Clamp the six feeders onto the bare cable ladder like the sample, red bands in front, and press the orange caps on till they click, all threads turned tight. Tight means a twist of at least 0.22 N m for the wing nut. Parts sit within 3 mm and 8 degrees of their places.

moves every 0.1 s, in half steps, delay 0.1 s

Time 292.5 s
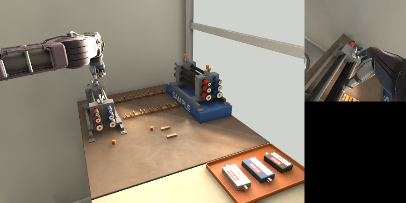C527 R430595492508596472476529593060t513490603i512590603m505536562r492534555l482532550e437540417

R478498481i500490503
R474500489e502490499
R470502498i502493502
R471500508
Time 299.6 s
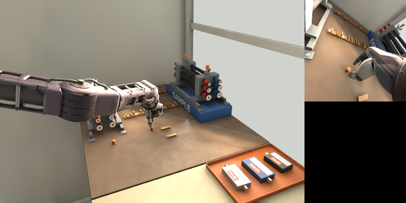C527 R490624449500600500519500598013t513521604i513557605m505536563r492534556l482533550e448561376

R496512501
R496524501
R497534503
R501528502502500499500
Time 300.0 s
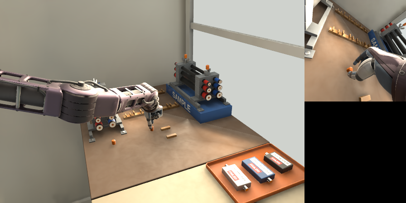C527 R490627449500600500519500598013t513521604i513557605m505536563r492534556l482533550e448562377

R498520501
hold
hold
Rt500505500i500495500
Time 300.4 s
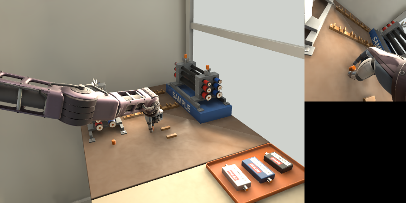C527 R490630449500600500519500598013t513521604i513557605m505536563r492534556l482533550e446565379

hold
hold
Rt500504500i501495500
Rt500504500i501495500
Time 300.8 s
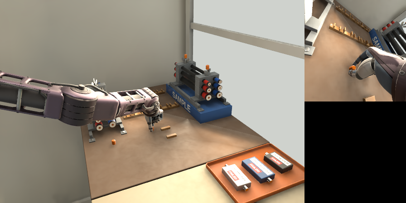C527 R490630449500600500519500598006t513526604i513553605m505536563r492534556l482533550e446565379

Rt500504500i501495500
Rt500502499i500497499
Rt501507497i501493497m500500498r500500498l501500499
Rt501509497i501491497m500500497l501500498
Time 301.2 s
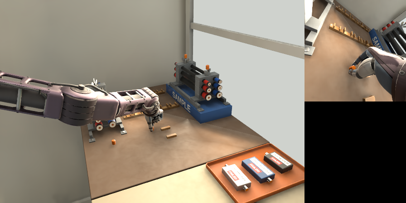C527 R490630449500600500519500598004t513527605i513550606m505536562r492534556l482533550e446565379

Ri501492497r500500497
Rm500500497l500500498
Rm500500497r500500498l500500498
Rr500500498
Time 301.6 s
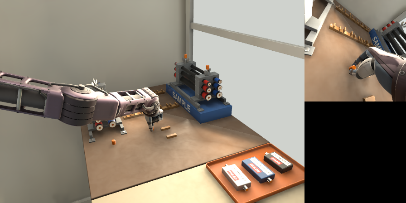C527 R490630449500600500519500598002t513528604i513549605m505537559r492534553l482533547e446565379

hold
R492490502m500500497r500500498l500501498
R482476503500504500500e509476481
R468454505499510498500
R454434505500514500500m500500498r500500498l500501498
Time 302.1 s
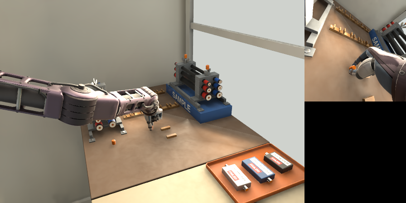C527 R489629450500600500519500598003t513528604i513549605m505537555r492534550l482534545e447563377

R440420507500516500500
R434410509502518499500
R428406510502522499500m500501499r500501499
R424408512500522500500
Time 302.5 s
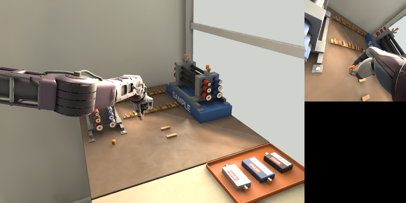C527 R481617450501600500528500596003t513528604i513549605m505537554r492534549l482535543e450552368

R420412513500524500500
R417418514500524500500
R412424513502528499500r499501499
R404430515502528501500
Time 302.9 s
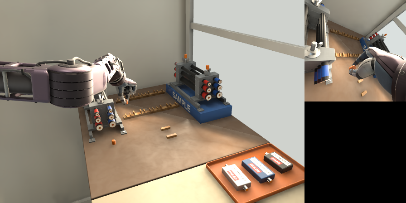C527 R464597453502600501544498590003t513528604i513549605m505538553r492535548l482535543e451545365

R404440515500528500500e504476536
R404452515500528500500e503462553
R424476512500524500500e502458549
R450506508500516500500e502470535
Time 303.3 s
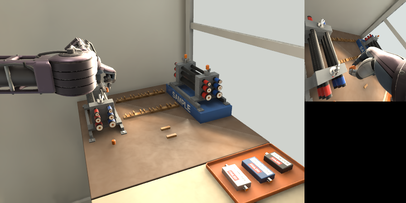C527 R447585455503600501560497580003t513528604i513549605m505538553r491535547l482535543e452540371

R476522503e499484519
hold
hold
hold
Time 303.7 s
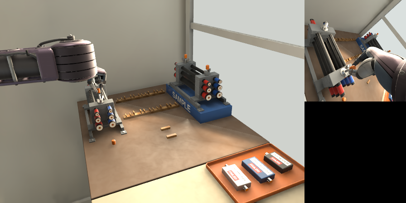C527 R440587456503600501566497575003t513528604i513549605m505538553r491535547l482535543e452536376

hold
R497504503
R499508502501500502500e499494502
R499512502e501490498
R498510501e500490500
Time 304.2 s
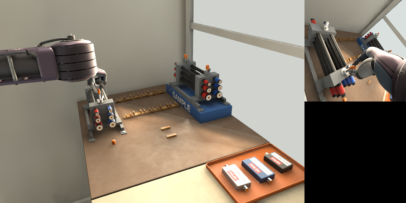C527 R440588456503600501565497576003t513528604i513549605m505538553r491535547l482535543e452535376

R496510501502500499500e500498500
R498510501
R498508501
R498510501
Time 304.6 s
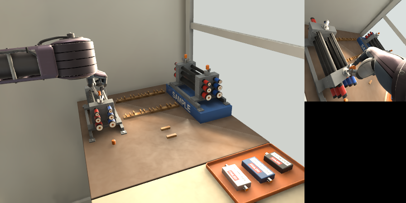C527 R440590456502600502565497576003t513528604i513549605m505538553r491535547l482535543e452534377

hold
hold
hold
Rt501507498i501495498
Rt500502500i500498500
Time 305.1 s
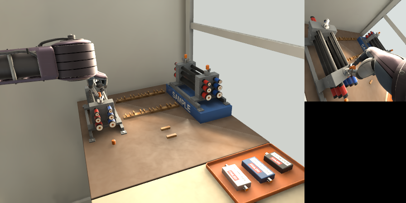C527 R440591456502600502565497576003t513528604i513549605m505538553r491535547l482535543e452535377

Rt500499500i500501500
Rt500497500i500503500
R498500501t500496500i500504500
hold
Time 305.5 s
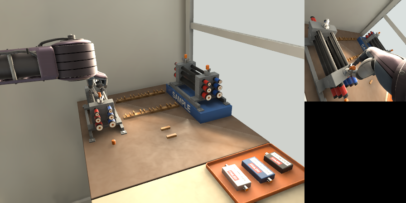C527 R440591456502600502565497576006t513526604i513552605m505538553r491535547l482535543e452535377

Ri499503500m500499502r500500501l500499502
Rm500498504r500499503l501498503
Rt500499500i500502500m500498504l500498505
Rt500499500m500500505r500499505l500500503
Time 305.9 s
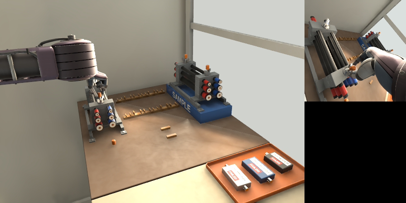C527 R440592456502600502565497576010t512523604i512555605m505536556r491535549l482534545e452535376

Rl500500502
Rm500500503r500500504l501500501
Rm500500502r500500502l500500501
Rm500500502r500500502l500500501
Rl500500501
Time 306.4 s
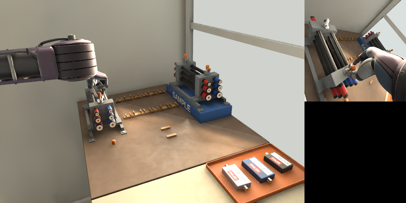C527 R440592456502600502565497576011t512522604i513557605m506536561r491534555l482533549e452535376

Rm500500502
R498490499t500498500i499501500m500501501l501500501
R500476494500502500500e500478492
R508468477498508501500t500499500i500501500e499458482
R520472448498516501500e498460457
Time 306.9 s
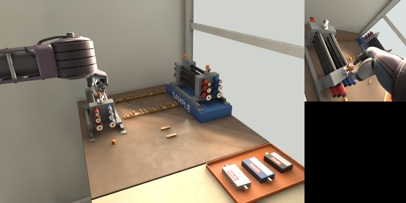C527 R441589456502600502566497575013t512521604i512557605m506537562r491534555l482533550e452534376

R533494426499520502500e498484430
R538524416499522502500e498514420
R537552419499522502500e495528426
R529574429496520501500
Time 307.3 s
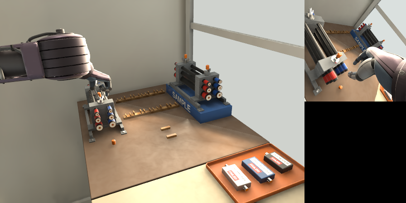C527 R447590441501600501575498566014t512521604i513558605m506537562r491534556l482533550e452530364

R524588445498518501500
R519598457498514501500
R514600469
R506598484500504500500
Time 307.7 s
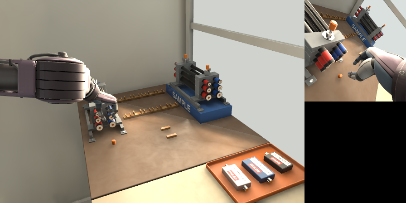C527 R452604432500600500582500557014t512521604i513558605m506537562r491534556l482533550e451539356

R501584496
R498562501
R497538503
hold
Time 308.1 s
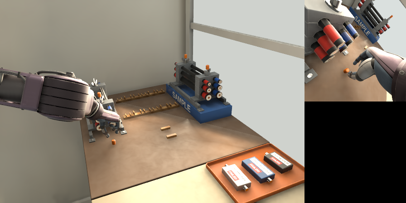C527 R453621430500600500583500556014t512521604i513558605m506537562r491534556l482533550e450549356

R498502501
hold
hold
R498512501
R499526502
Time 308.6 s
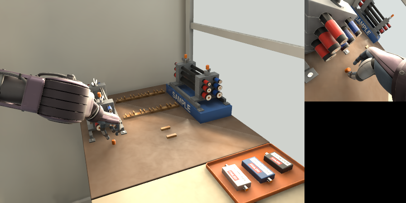C527 R453623430500600500583500556014t512521604i513558605m506537562r491534556l482533550e449551356

R499534502498498501500
R501530502
R498520501
R498508501
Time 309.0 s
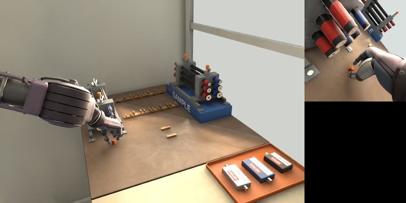C527 R453629430500600499582501557014t512521604i513558605m506537562r491534556l482533550e449554358

hold
Rt500505500i500495500
hold
Rt500505500i500495500
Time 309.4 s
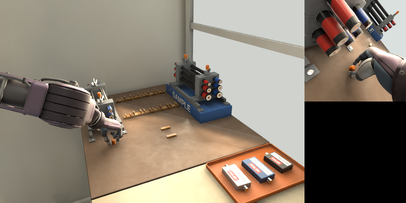C527 R453630430500600499582501557012t512522604i513557605m506537562r491534556l482533550e449555358

Rt500504500i500495500
Rt500504500i500495500
Rt500504500i500495500
Rt501503499i501497499
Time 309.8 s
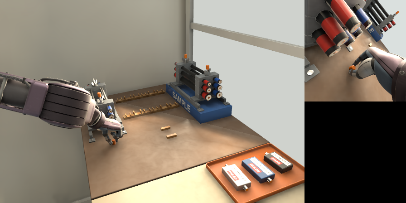C527 R453630430500600500582500557004t512527605i513551606m506537562r491534556l482533550e449555358

Rt501507497i501492497m500500498r500500498l500500499
Rt501509497i502491497m500500497l500500498
Rt500510497i501491497r500500497
Rm500500497l501500498
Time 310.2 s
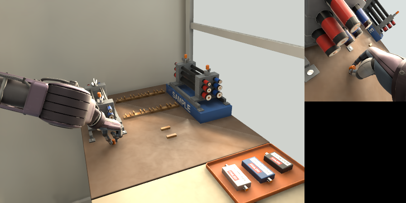C527 R453630430500600499582500557003t513528604i513550605m506537560r491534554l482533548e449555358

Rr500500498l501501498
Rt501509498m500500497r500500498
hold
R498490501m500500497r500500498l500500498
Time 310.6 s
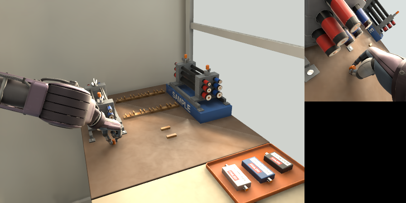C527 R453630430500600499582501557002t512528604i513550605m506537557r491534552l482534546e449555358

R498472501
R498444501e505466490
R499418502m500500498r500501498l500500498e507452488
R499398502e506442484
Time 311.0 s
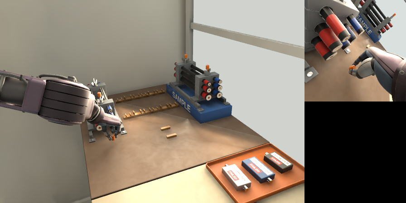C527 R453623430500600500582500557003t513528605i513550605m506537555r492534550l482534545e449552357

R498386501e503438480
R497384503e501438483
R494382508t501509497m500501499r500501499l500501500e501438489
R488390524500498500500e501428512
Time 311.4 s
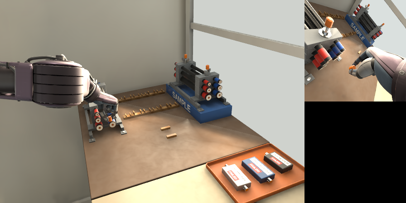C527 R453602430500600500582500557003t513528605i513550605m506537553r492535548l482534543e450540353

R479402550500496500500e504414549
R468424576499492498500e504422580
R463446594499490498500e503450597
R457466604499490498500
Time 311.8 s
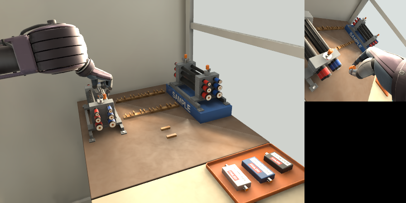C527 R449584440501600500580500560003t513528604i513550605m506538552r492536548l482535543e451525361

R456478608502490499500
R454486609501490498500
R454492609501488498500
R453498609501488498500e475502607
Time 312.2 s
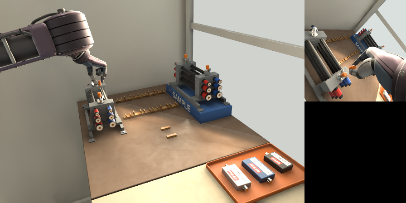C527 R441580461502600500576499565003t513528604i513550605m506538552r492536548l482535543e450522382

R453504609502488499500e469506603
R454512609502490499500e462510600
R454520609501490498500e457520598
R457524604501490498500e453524591
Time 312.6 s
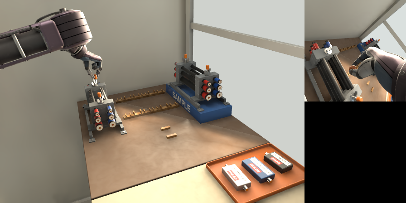C527 R432581482502600500571499570003t513528604i513550605m506538552r492536548l482535543e444523402

R459526597501488498500e451526583
R465524581
R474520562504494499500
R483512536504496499500e481530528
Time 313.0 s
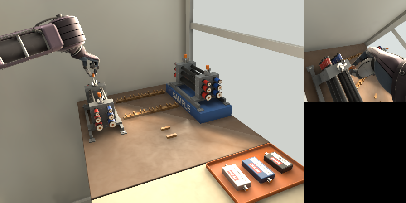C527 R426586498503600500567498574003t513528604i513550605m506538552r492536548l482535543e435528419

R494506514e495520510
hold
hold
hold
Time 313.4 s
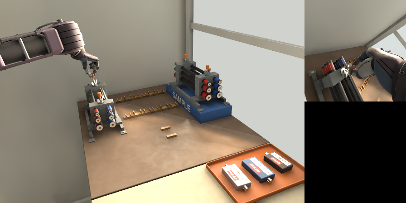C527 R424587503503600501565497576003t513528604i513550605m506538552r492536548l482535543e432531423

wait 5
R499500498
R499504498499500502500
R499508498
R498510501
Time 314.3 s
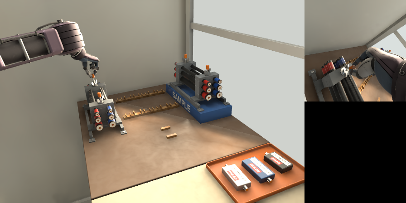C527 R424588503503600501565497576003t513528604i513550605m506538552r492536548l482535543e433531422

R498510501
R498510499
R498508499
R498508499
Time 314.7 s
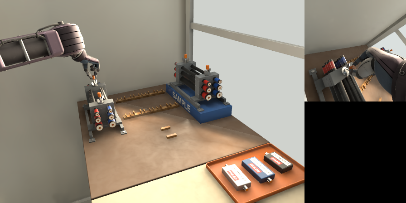C527 R424590503502600501565498576003t513528604i513550605m506538552r492536548l482535543e433533422

R498506501e501512498
Re503516497
hold
hold
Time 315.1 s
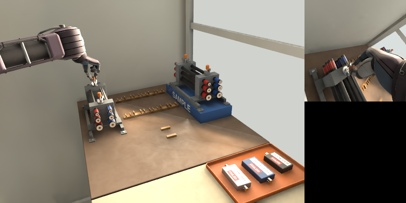C527 R424591503502600501565498576003t513529604i513550605m506538552r492536548l482535543e433535422

hold
R498500499t500506498i501493498
Rt500502499i500498499
Rt500499500i500501500
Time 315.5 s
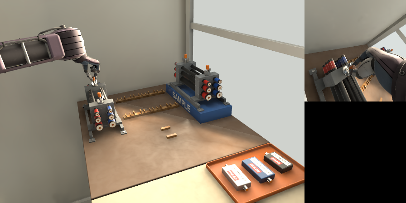C527 R424591503502600501565498576003t513528604i513550605m506538552r492536548l482535543e433535422

Rt500497500i500503500
Rt500495500i500505500
Rt500494500i500506500m500499504r500500501l501498502
Rt500497500i500504500m500498506r500498505l501498503
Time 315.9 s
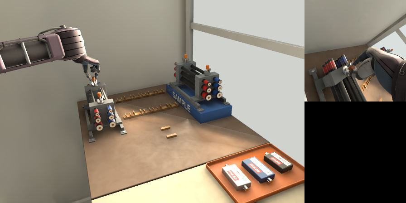C527 R424591503502600501566498576009t513524604i513554605m506538552r492536548l482535543e433535422

Rm500500505l500499505
Rm499500505r500499503l500500503
Rm499500504r500500502l500500502
Rm500499503r500500502l500500501
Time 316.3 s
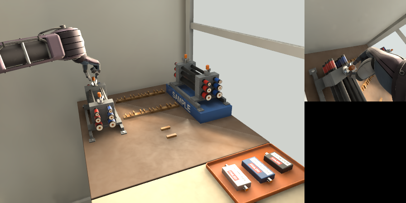C527 R424591503502600501566498576012t513522604i513557605m505537559r492534552l482533548e433535422

Rm500500502l500500501
Rr500500502l500500501
Rl500500501
Rt503501500i499503500m500500502
Rt523512498i500518500m500500512r500498505l500500501
Rt539528487i500542492m498524539r499507528l500499512
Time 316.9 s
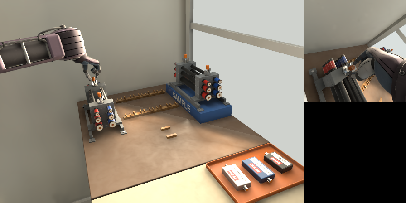C527 R424591503502600501566498576012t515523604i513559606m505537563r492534555l482533549e433535422

Rt539543474i507551483m496568537r496542545l494517534
Rt518550464i507541480m499586513r494579528l486554532
Rt497541467i507521485m501566489r495581498l483566512
Rt489524480i505509492l488553489
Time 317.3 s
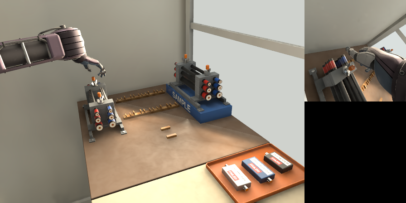C527 R424591503502600501565498576028t560571574i519613589m502609601r488589601l473564588e433535422

Rt491509494i503505495m501509492
Rt495503500i502504496m500506494r499505495l501508492
R498502501503498497500t497501501l501503497
R497508503509494495500
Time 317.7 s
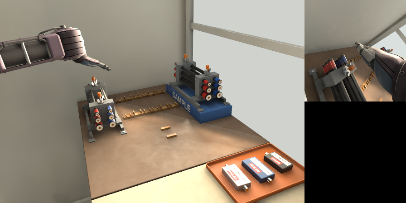C527 R424591503502600501565498576025t548586563i522620582m504627588r485621582l466602572e433535422

R496518507516490489500t499501499
R495526510523486485500
R493532512528482482500
R491534513530480481500e509538487
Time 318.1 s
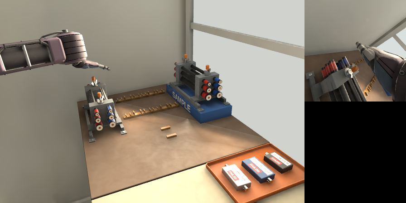C527 R424595505509599513559484579025t547587562i523620582m504629586r485622582l466603572e434538421

R492536515530480481500e506544486
R494536514530480481500e504546486
R495530512527482484500e502550485
R494526508521486488500e501542487
